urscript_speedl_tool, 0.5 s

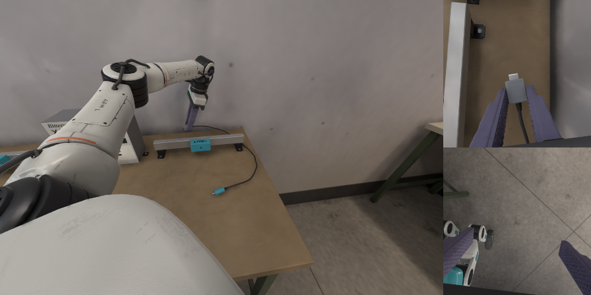R 541 12 -153, 0 100 0, 67 0 -74, 128. L -151 344 649, -34 94 5, -31 -16 94, 28. Base. Head 48 36. Camera 427, 0 59 81, 100 0 0

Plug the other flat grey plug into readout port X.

speedl(in_tool([0.000, 0.000, 0.000, 0.00, 0.00, 0.00]), a=5) # right
rq_move(0) # right
speedl(in_tool([0.023, -0.048, -0.224, -0.12, -0.06, 0.36]), a=5) # left
rq_move(255) # left
set_base([0.000, 0.000, 0.000])
set_head([0.00, 0.00])
